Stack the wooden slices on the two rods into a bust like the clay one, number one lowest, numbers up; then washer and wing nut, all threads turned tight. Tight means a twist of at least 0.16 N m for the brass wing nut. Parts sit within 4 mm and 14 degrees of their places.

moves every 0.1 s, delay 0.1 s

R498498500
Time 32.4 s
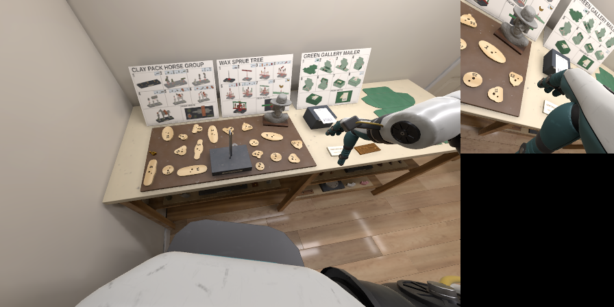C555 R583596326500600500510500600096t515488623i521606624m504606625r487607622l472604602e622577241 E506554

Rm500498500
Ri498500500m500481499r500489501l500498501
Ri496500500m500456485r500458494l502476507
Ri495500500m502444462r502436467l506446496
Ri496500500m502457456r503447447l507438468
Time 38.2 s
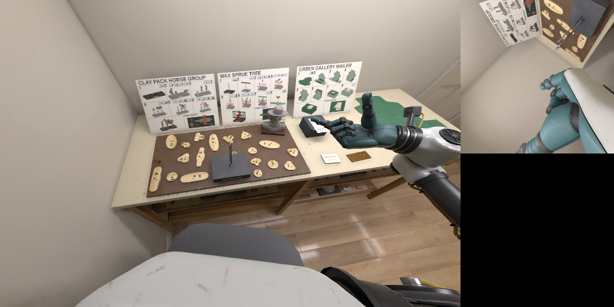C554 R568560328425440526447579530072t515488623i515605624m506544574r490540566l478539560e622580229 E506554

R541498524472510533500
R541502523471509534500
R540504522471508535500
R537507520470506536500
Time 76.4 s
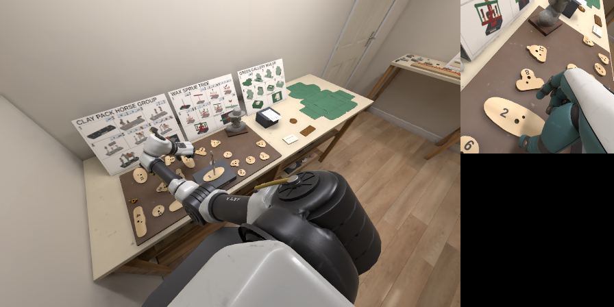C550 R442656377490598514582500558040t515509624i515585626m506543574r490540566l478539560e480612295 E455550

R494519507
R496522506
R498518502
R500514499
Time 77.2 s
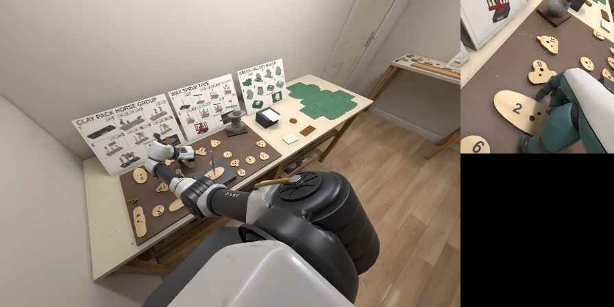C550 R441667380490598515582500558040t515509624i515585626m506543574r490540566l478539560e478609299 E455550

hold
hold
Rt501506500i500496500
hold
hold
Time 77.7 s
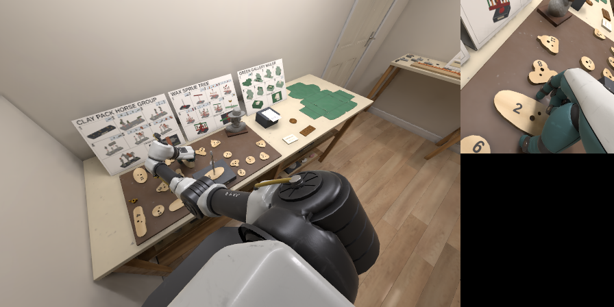C550 R441667380489598514582500558039t514510624i515583626m506543574r490540566l478539560e478609299 E455550

Ri500495500
hold
Rt501500500i500495500
Ri500495500
hold
Ri500495500
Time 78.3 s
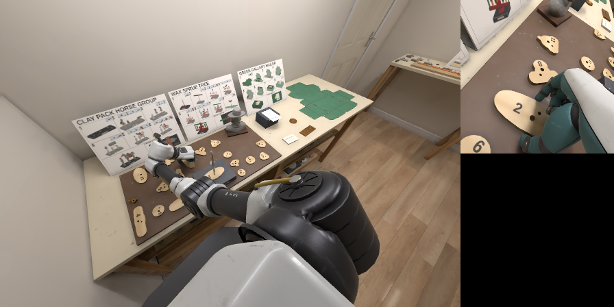C550 R441667380490598515582500558038t514509624i515579626m506543574r490540566l478539560e478609299 E455550

Ri500495500
Ri500494500
hold
Ri500493499
hold
Ri500493499
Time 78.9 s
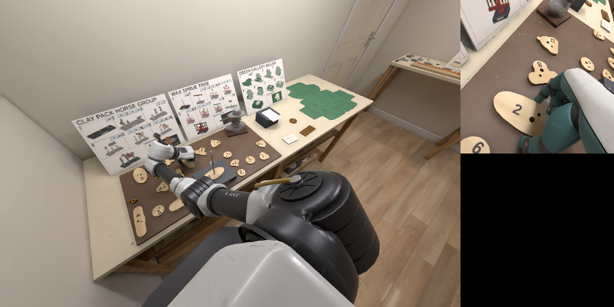C550 R441667380490598515582500558035t514509624i515573625m506543574r490540566l478539560e478609299 E455550

Rt501503500i500499500
Rt501507500i501495499m500500499r500500499l501500499
Rt501512500i501491499m500500497r500500497l501500497
Rt501514500i501488498
Rm500500497r500500497
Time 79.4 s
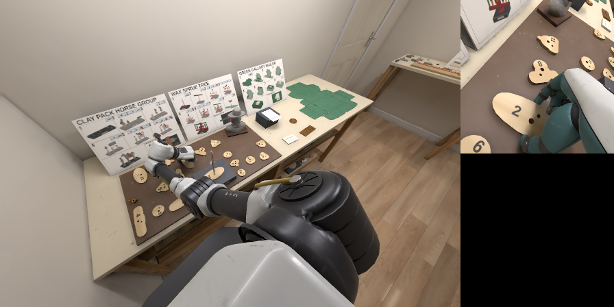C550 R441667380490598514582500558033t514510624i515572625m506543572r490540564l479539558e478609299 E455550

R501497498t501514499i501488498m500500497r500500497l501500497
R501489498m500500497
R501477500500497499500m500500497r500500497
R502465501500491500500m500500497r500500497l500500498
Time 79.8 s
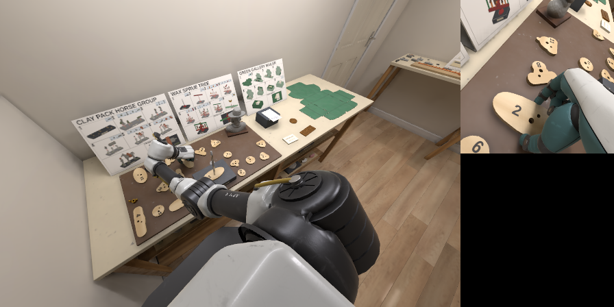C550 R441663379490599514581500559032t514511624i515573625m506543568r490540561l480539555e479610298 E455550

R504461501500485500500
R506462501501482500500m500500497r500501497l500500498
R506467502501481500500
R506471502500480500500
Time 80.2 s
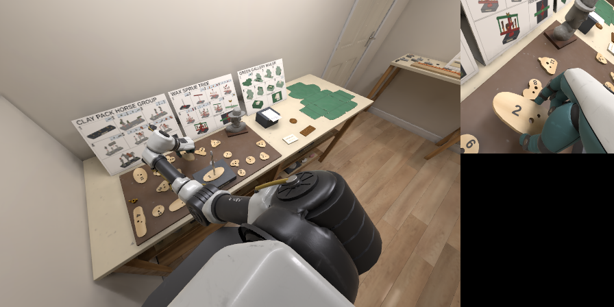C550 R442650380487598512568500573032t514511624i515573626m506543565r491541558l479539553e482614295 E455550

R506474502500480499500m500501498r499501499l500501499
R506475501500480500500
R507478500500480500500
R508478499500479500500m500501499r500501499l500501499
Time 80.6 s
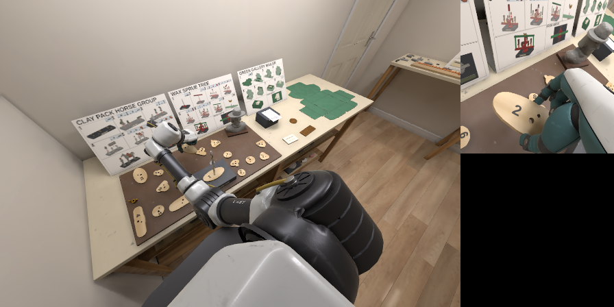C550 R445640381484598507542500591032t514511624i515573626m506544563r490542557l479540552e488618294 E455550

R509481498500479500500
R509483497500480500500
R508486497500483500500
R507488497500486500500
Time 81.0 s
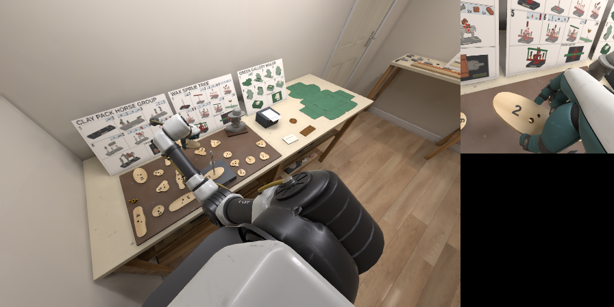C550 R448634381483598503518500598033t514511624i515573626m506545562r490542556l478541551e493620295 E455550

R505492498500491500500
R502495498
R500498498500499500500
hold
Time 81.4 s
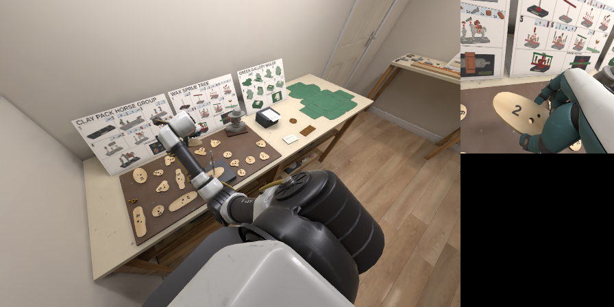C550 R450632380483598501508500600033t514511624i515573626m506545562r490542556l478541551e496621296 E455550

hold
hold
B493497500
B481492499
B469487499
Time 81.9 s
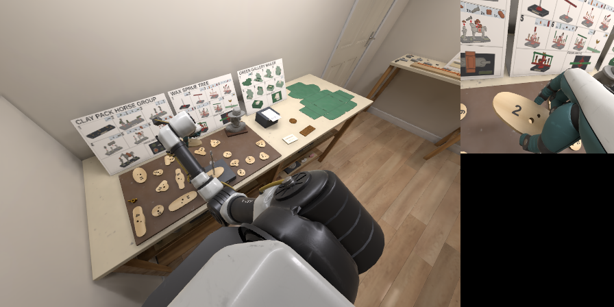C550 R451632380483599501508500600033t515511624i515573626m506545562r490542556l478541551e498621296 E455550

B463484498
B464484498
B472488499
B484493500
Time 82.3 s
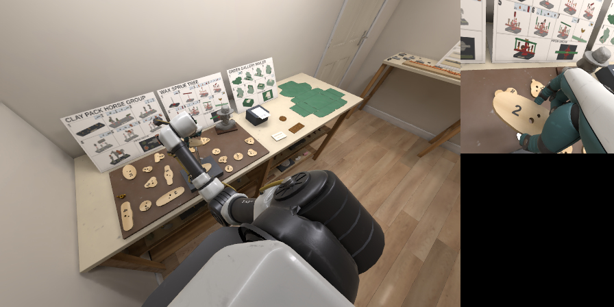C550 R449631381482598502508500600033t514511624i515573626m506545562r490542556l478541551e494622297 E455550

hold
Rt499513499i502487497r500501500l500501500
hold
hold
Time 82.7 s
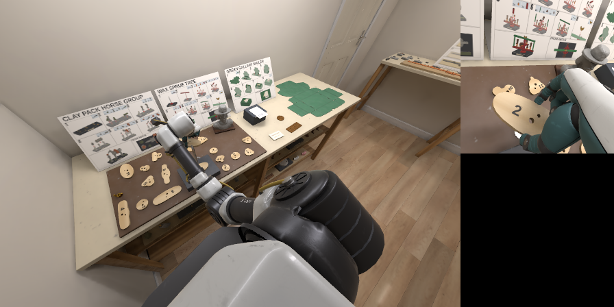C550 R450632380483599501508500600033t513511624i515572625m506545562r490543556l478542551e497621296 E455550

hold
hold
hold
hold
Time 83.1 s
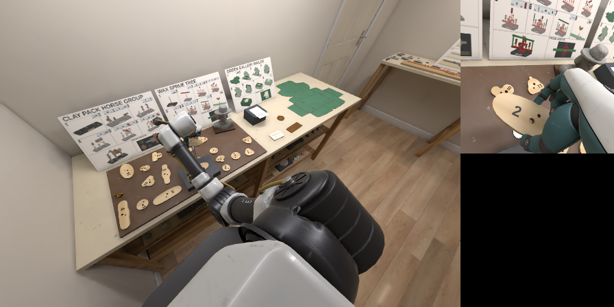C550 R450632380482598502508500600033t513511624i515572625m506545562r490543556l478542551e496622296 E455550

R499498499500499500500t502513499
R502495498500495500500
R506492497500491500500
R509488496500486500500
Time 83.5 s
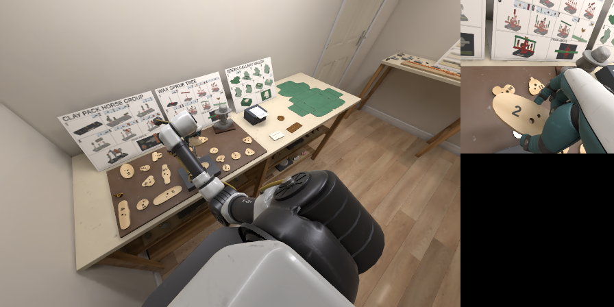C550 R451631380483598501503500600033t514511624i515572625m506545562r490543556l478542551e498622296 E455550

R511484495500483500500
R510479495500481500500
R509476494500480500500
R509472493500480500500
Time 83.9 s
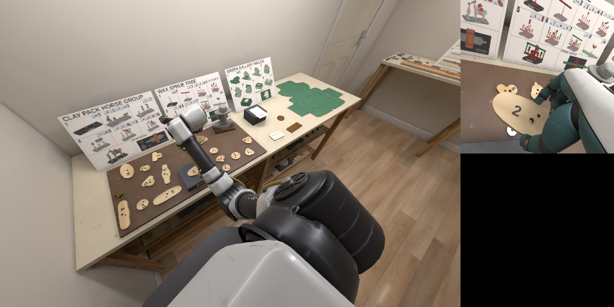C550 R455624378483598496476500597033t514511624i515572625m506545562r490543556l478542551e506622303 E455550

R510469490500481500500
R511468485500481500500
R511470479500481500500
R510477477499484500500
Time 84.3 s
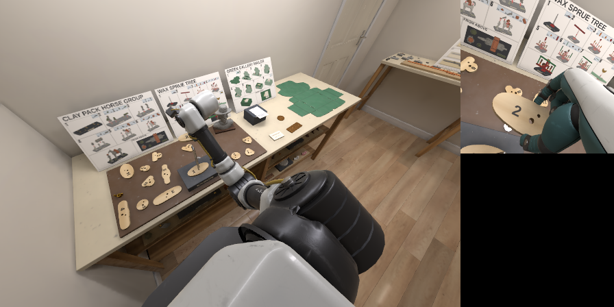C550 R459614374485599493455499589033t514511624i515572625m506545562r490543556l478542551e513620309 E455550

R508485478499488500500
R504492486
hold
R499498498
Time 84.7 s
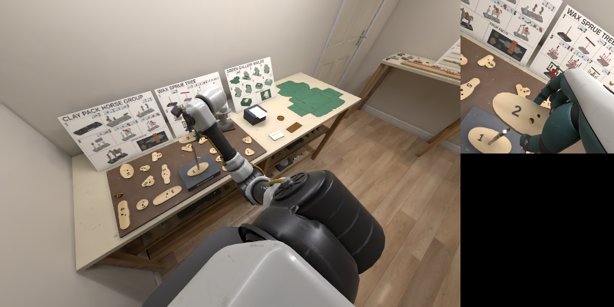C550 R461609368486599490443500582033t514511624i515572625m506545562r490543556l478542551e519619313 E455550

hold
hold
R498499489
R495500480
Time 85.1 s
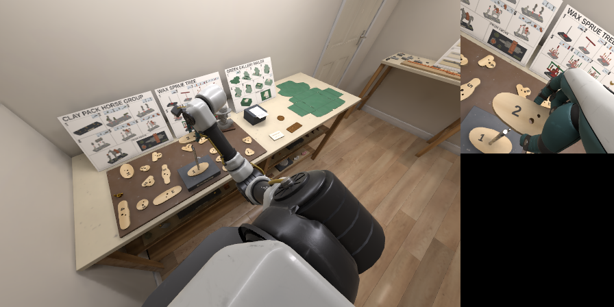C550 R461609366486598490443500582033t514511624i515572625m506545562r490543556l478542551e519620311 E455550

R494502476500499500500
R495505479
R497506487
R499504494
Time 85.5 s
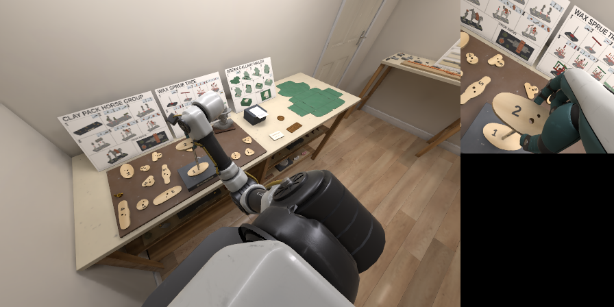C550 R459611359486598490442500582033t514511624i515572625m506545562r490543556l478542551e514623304 E455550

R499502499
R499502499t502514499i501489498
R499502499
R500502498
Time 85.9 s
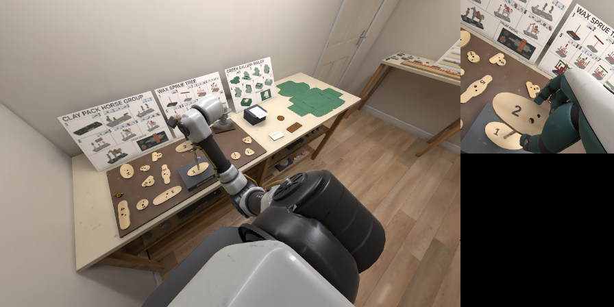C550 R459612359486598490442500581033t514511624i515572625m506545562r490543556l478542551e514624303 E455550

hold
hold
hold
R500504500497499504500t501511499i501490498
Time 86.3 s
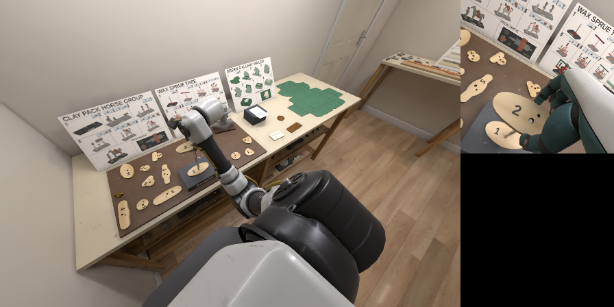C550 R459613359486598490442500581033t515511624i515572625m506545562r490543556l478542551e515624303 E455550

R500509501494498509500t501509499i501492498
R502509501492499512500t501508499i501493499m500500501
R502504500492500512500i501494499m500499502r500500501l501499501
R501501499492500512500t501507500r500499502
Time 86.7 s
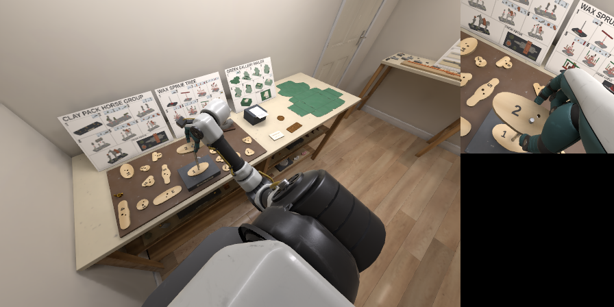C550 R459616359473594481441500581033t515511624i515573625m506545563r490543556l478542551e533622308 E455550

R500500499491500512500t500506500i501494499m500499502l501499502
R500500499491500513500m500500502r500499502
R501500500492500511500m500500502
R500499499499500501500m500500502l500500501
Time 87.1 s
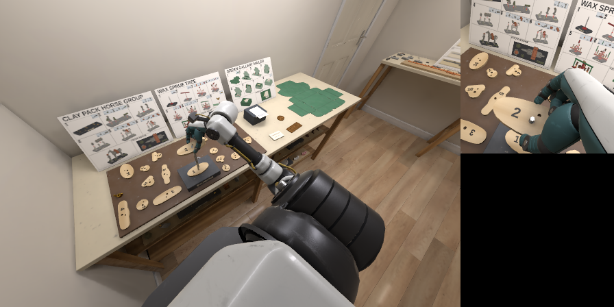C550 R459617359459586470441500581033t514510624i515573625m506544566r490542559l479541553e551615312 E455550

R498498498507500492500i500495500r500500501
R496500497507500491500m500500501
R497502498
R499504499500500499500t500505500i501494499m500500501l500499501
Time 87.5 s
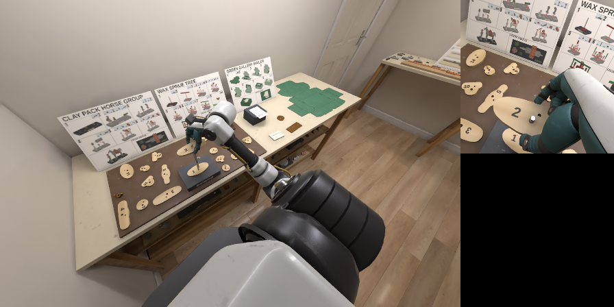C550 R459617359466591475441500581033t514511624i515573626m506544567r490542559l478541554e543620310 E455550

R501505500499500501500r500500501
R501505500499500502500
R500504499499500503500
R499503499499500502500
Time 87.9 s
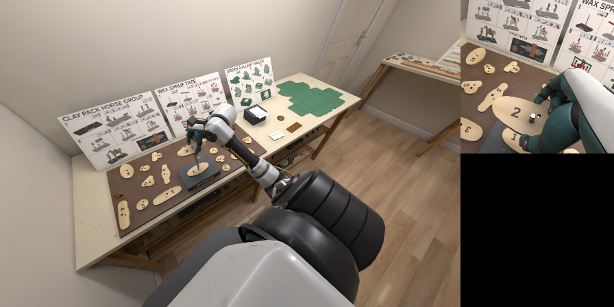C550 R459619359464589474441500581033t515510624i515573626m506544568r490542560l478540555e545619309 E455550

hold
hold
hold
hold
R499511498t500508500i500493499
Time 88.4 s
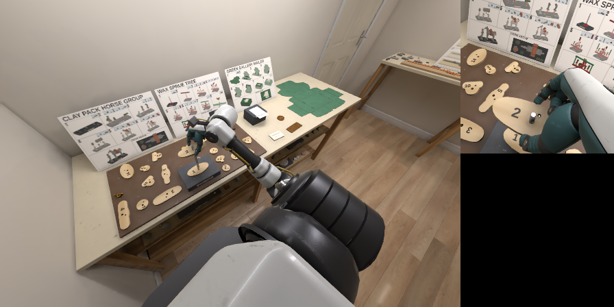C550 R459620359463589473441500581033t515510624i515573626m506544568r490542560l478540555e546619309 E455550

R499525498t501513499i501489498m500500499r499500499l501501499
R499537498t501514499i501488498m500500497r499501497l501501498
R499539499i502487498
R499540499m500500497l500501498
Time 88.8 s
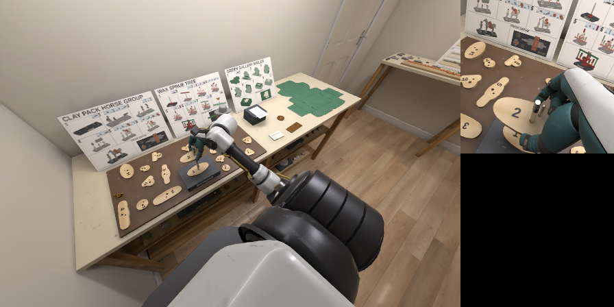C550 R459633359463589473441500580032t515511624i515573626m506544565r490542558l479541553e546623302 E455550

R499541499i502487497m500501498r500501498l500501498
R499541499
R499538499
R500531498
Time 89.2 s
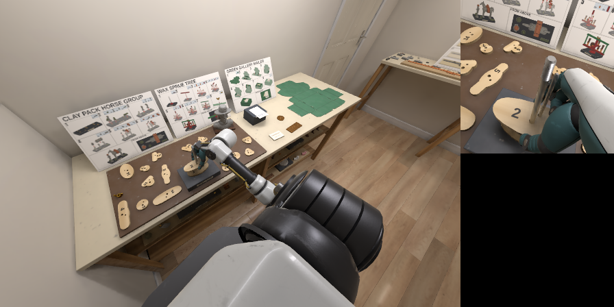C550 R459650359463589473441500580033t514511624i516572625m506545563r490543556l478542551e544627295 E455550

R500521498t501510499i501491498
R499511499t500503500i500497500
Rt500499500i500501500
R499499499t500497500i500503500
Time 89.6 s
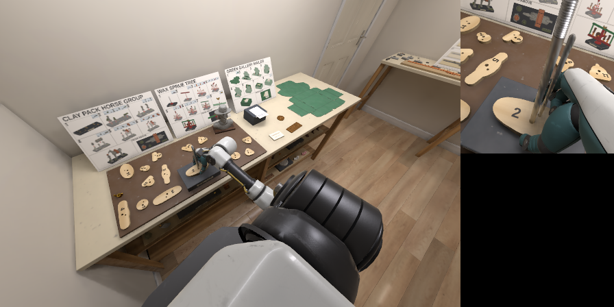C550 R459656359463589473441500581034t514510624i515573626m506545563r490543556l478542551e543628293 E455550

Rt500495500i500505500
Ri500510500m500499505r500498503l501498502
Rt501499500i500508500m500500506r500499503l501497503
Rt501504500i500505500m500500506r500498507l501498505
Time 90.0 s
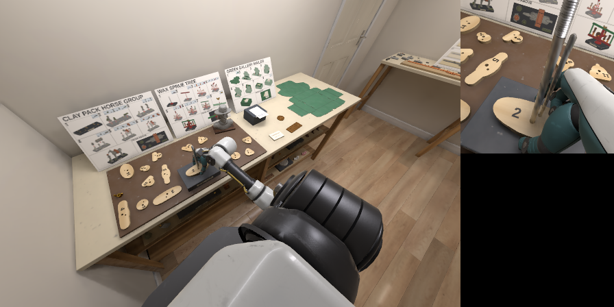C550 R459656359463589473441500581042t514506624i515580626m506544566r490542558l479541552e543628292 E455550

Rm500500506r500500504l500499503
Rt500504500r500500504l500500502
Rm500499504r500500502l500500502
Rr500500502
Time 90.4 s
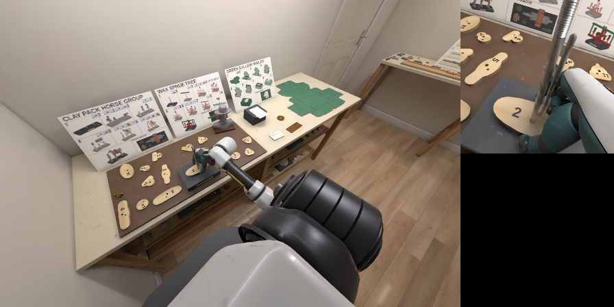C550 R459656359463589473441500581039t515510624i515583626m506544573r490541563l479539556e543628292 E455550

Rr500500502
Rl500500502
Rr500499501
Rr500499501
R499499500t500502500
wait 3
R505492504t500503500i500497500
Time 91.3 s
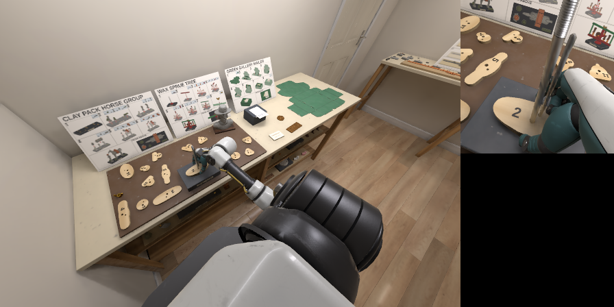C550 R459656359463589473441500581038t515510624i515583626m506544574r490540566l478539559e543628293 E455550

R512484509500499500500t500507500i500493500m500500498r500500498l501500499
R519479516501494499500t500512499i500489499m500500497r500500497l501501497
R522479520501488498500t500499500i500501500m500500501r500500501l500500501
R520480520502484498500t500496500m500500502r500500502
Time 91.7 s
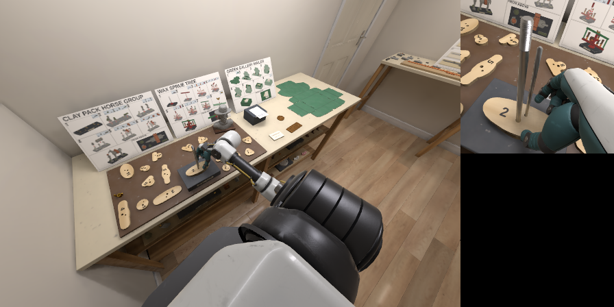C550 R466649365466590471435500576026t515518624i515575625m506544572r490540564l479540557e553621303 E455550

R516481517502481498500m500500502r500500502l500500502
R513482514503480497500
R512482512503480497500
R512484511503480498500
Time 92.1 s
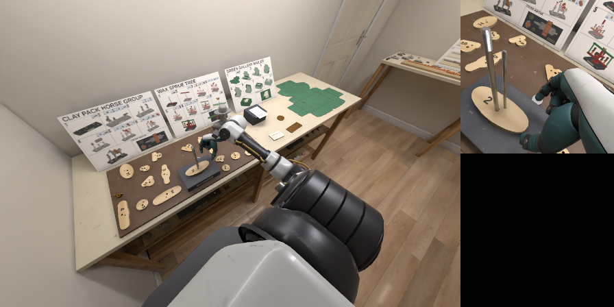C550 R472643371478592467417500556035t515512624i515581626m506544574r490540566l479539559e557611315 E455550

R512485511503480498500
R512487510504480498500
R513488509504480498500
R514489508504480499500
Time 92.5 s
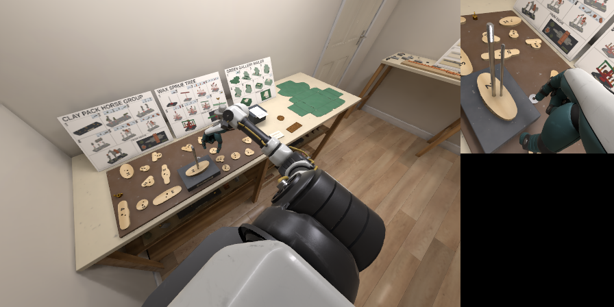C550 R477638375488594467406500534035t515512624i515581626m506544574r490540566l479539559e555606321 E455550

R515490507504481499500
R517492506505481499500
R519495505505480499500
R522498503506480500500
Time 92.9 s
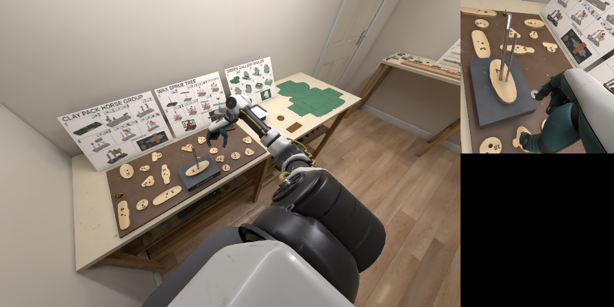C550 R485636378499596472400500504035t515512624i515581626m506544574r490540566l479539559e552601327 E455550

R523501501506482500500
R521503499505485500500
R516503497503489500500
R509501497502493500500
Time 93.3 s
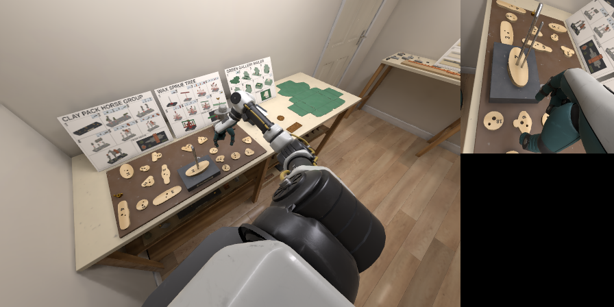C550 R493637379503598479402500483035t515512624i515581626m506544574r490540566l479539559e554599328 E455550

hold
hold
hold
hold
hold
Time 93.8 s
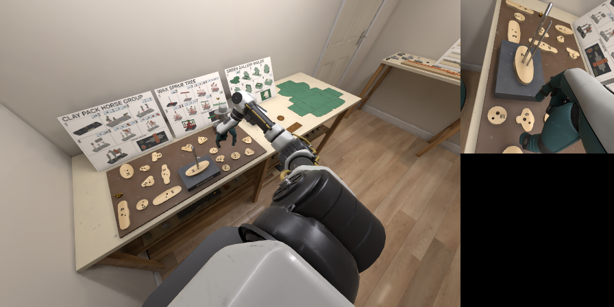C550 R494637379504598480402500480035t515512624i515581626m506544574r490540566l479539559e555599328 E455550

B500501505
B499502515
B499504527
B499505537
B498507547
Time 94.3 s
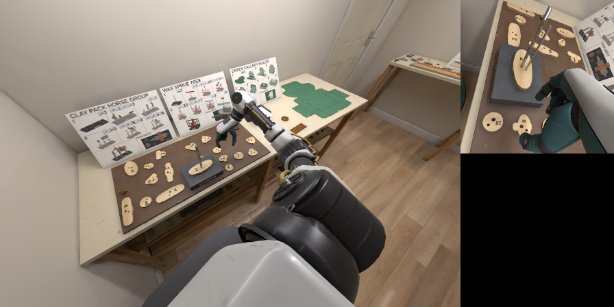C550 R494637379504598480402500480035t515512624i515581626m506544574r490540566l479539559e552599328 E455550

B498508555
B498509563
R500498499 B497509569
B497510575
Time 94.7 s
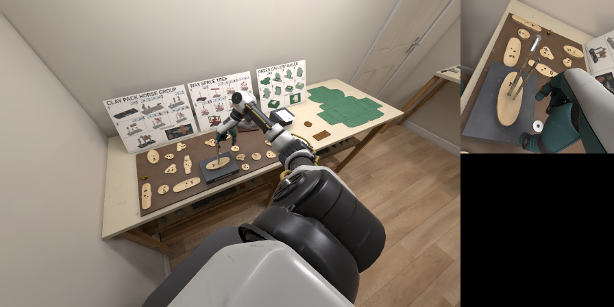C550 R494637379504598480402500480035t515512624i515581626m506544574r490540566l479539559e552599329 E455550

B497511579
B497512580
B496512581
B496511579
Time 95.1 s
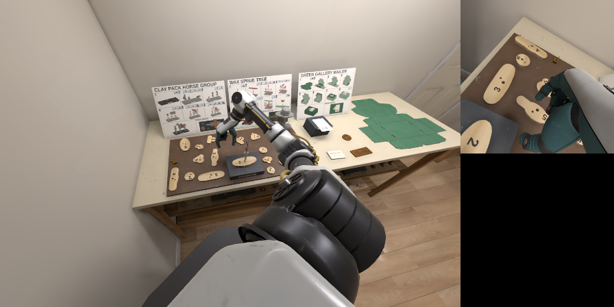C550 R494637379504598480402500480035t515512624i515581626m506544574r490540566l479539559e551599328 E455550

B497510576
B498510572
B497510567
B497508559
